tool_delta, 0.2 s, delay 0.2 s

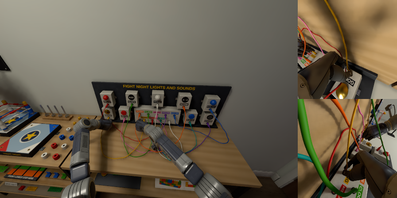R -39 576 569, 14 37 92, -98 17 8, 0, tips 16 38 125, 17 54 126, 7 45 64, -10 42 58, -22 41 53. L -319 578 592, -17 29 94, -76 -64 6, 0, tips 18 -38 124, 16 -54 126, 7 -45 65, -10 -42 58, -22 -41 52. Base. Camera 627, 0 54 84, 100 0 0

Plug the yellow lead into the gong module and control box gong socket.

R499499501501500500500t499509497i501491497m500500500r500500501l501500500 L498500501500499500500t498491497i501507498m500500501r500500500l500500500
